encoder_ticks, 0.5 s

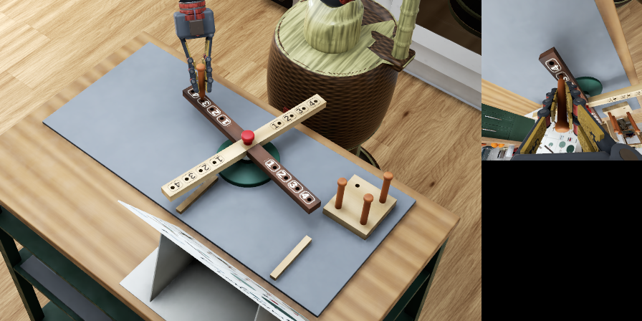R joints 26 -20 47 100 40 52 -104, 497 -71 1010, 33 41 -85, -79 62 -1, 15. Torso joints 148. Camera 1472 869 2346, -49 -41 -77, -64 77 0
2347,1823,2586,3190,2507,2639,868,15,148

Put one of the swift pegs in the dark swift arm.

2346,1828,2596,3190,2514,2628,856,8,148
